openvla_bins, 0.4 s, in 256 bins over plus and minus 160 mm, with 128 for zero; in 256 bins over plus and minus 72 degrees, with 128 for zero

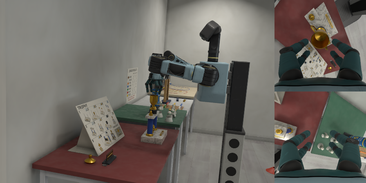R 140 -74 2146, -42 84 33, -7 -39 92, 48, tips 19 -32 131, 19 32 131, -19 33 131, -19 -33 131. L 109 0 1891, -9 98 16, 65 18 -74, 58, tips 19 37 131, 19 -37 131, -19 -37 131, -19 37 131. Base. Camera 587, 6 -99 -14

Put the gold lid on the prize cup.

128 128 128 128 128 128 111 128 128 128 128 128 128 128 128 128 128 128 128 77 130 70 143 92 130 132 128 128 128 128 128 128 128 128 128 128 128 128 128 128 128
